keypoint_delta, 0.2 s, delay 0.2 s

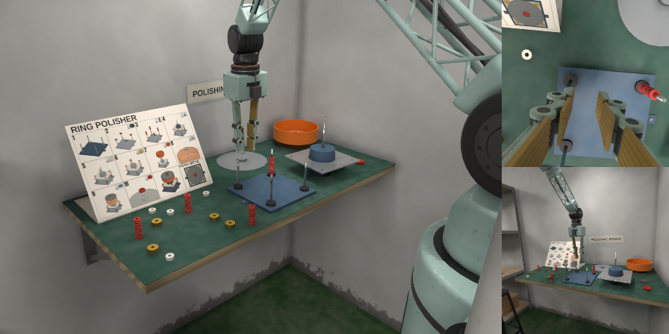R -14 462 1270, 0 100 1, 78 -1 63, 34. Base. Camera 625, 0 39 92, 100 -1 0

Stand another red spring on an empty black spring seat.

R427516432500500497500501497 B500500500
